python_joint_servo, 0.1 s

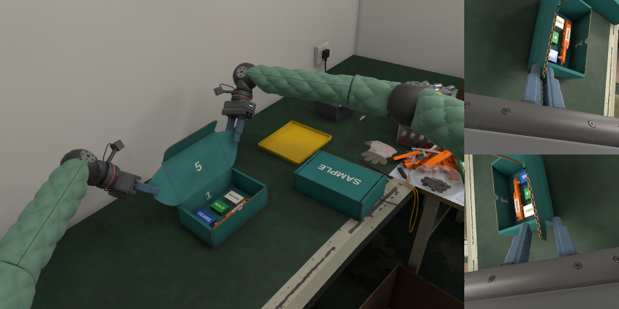R joints 77 35 -74 58 122 -93 -65, 946 -249 907, -30 64 -71, 94 8 -33, 32. L joints 84 32 -91 72 130 -69 -49, 918 63 906, -19 -69 -70, -94 -8 33, 6. Torso joints 601. Base. Camera 158 338 1557, 65 -48 -59, -65 -76 -10
right.servo_j([1.346, 0.618, -1.300, 1.011, 2.126, -1.628, -1.131])
right.gripper.move(0.032)
left.servo_j([1.472, 0.558, -1.585, 1.252, 2.276, -1.199, -0.851])
left.gripper.move(0.006)
torso.move(0.601)
base.move(0.000, 0.000, 0.000)

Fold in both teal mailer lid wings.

right.servo_j([1.346, 0.619, -1.299, 1.011, 2.127, -1.628, -1.131])
right.gripper.move(0.008)
left.servo_j([1.473, 0.558, -1.585, 1.252, 2.276, -1.200, -0.849])
left.gripper.move(0.008)
base.move(0.000, 0.000, -0.001)
